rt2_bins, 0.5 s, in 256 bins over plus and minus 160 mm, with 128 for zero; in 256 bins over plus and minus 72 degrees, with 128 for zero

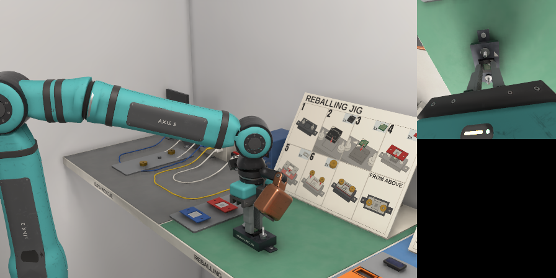R 332 -416 40, 1 0 -100, 96 -29 1, 20. Camera -670 -911 632, 81 50 -31, 51 -86 -4

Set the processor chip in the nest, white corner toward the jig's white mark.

0 130 131 141 126 129 134 209
